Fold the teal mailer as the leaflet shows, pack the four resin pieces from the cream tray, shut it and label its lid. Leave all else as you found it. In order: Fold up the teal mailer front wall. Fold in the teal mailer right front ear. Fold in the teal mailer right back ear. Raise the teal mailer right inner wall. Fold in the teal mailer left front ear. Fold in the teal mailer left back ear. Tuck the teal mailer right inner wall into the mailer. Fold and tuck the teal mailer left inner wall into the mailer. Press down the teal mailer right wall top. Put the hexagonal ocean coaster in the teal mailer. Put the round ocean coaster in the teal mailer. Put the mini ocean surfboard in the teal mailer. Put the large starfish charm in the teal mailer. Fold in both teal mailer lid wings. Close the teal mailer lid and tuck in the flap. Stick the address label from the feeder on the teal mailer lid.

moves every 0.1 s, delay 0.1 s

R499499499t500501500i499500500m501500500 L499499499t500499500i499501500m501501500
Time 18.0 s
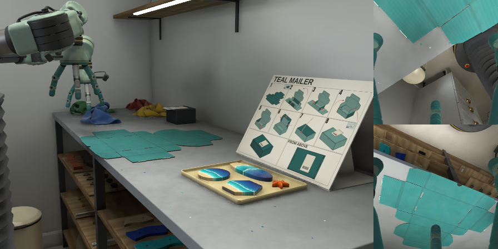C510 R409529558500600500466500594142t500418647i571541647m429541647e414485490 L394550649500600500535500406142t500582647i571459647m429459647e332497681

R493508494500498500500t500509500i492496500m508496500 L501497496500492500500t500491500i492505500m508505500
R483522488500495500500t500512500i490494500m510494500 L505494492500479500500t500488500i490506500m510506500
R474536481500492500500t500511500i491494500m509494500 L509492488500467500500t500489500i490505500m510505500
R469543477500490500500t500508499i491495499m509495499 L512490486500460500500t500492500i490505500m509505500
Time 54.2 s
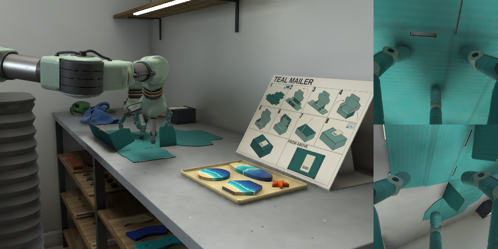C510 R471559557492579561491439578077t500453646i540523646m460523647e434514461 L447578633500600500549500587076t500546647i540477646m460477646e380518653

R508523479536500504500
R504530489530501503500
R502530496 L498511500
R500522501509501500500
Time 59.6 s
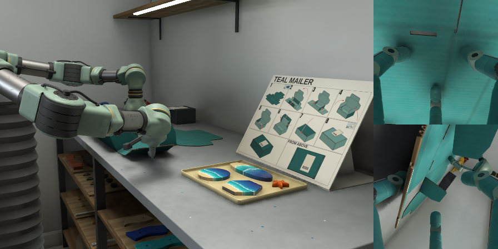C510 R467565562482539590492408538078t500452647i540523646m460523647e429531460 L448578633500600499548501588075t500546647i540477647m461477647e380518653

R489467520505488501500 Li498498501
R487467524503486501500
R484470530501485501500
R481473536499484500500t500502499 Lm496498501
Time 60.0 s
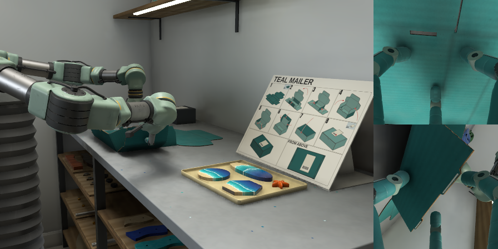C510 R463554568469535588488406533078t500452647i540523646m460523647e433528466 L448578633500600499548501588075t500546647i540477647m461477647e380518653

R479477542497487499500
R476481546495491498500t500501500
R476486547493496497500
R478491543493499496500t500499501 Li498498501m496498501
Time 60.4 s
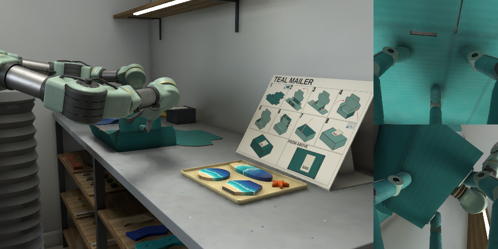C510 R456548581459540582482408535076t500455646i540523646m460523647e438525477 L448578633500600499548501588075t500546647i539477646m461477647e380518653

R483494533494500497500m499500500
R489497520496500498500 Lt500501500
Lm496498501
hold
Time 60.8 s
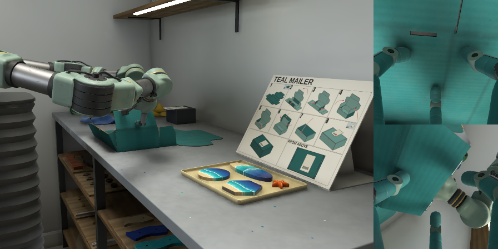C510 R452547589461546580480411541078t500453647i541523646m459523647e441523482 L448578633500600499548501588076t500546647i539477646m461477646e380518653

Li499498501
Lm495498501
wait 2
R500496501
R502478497
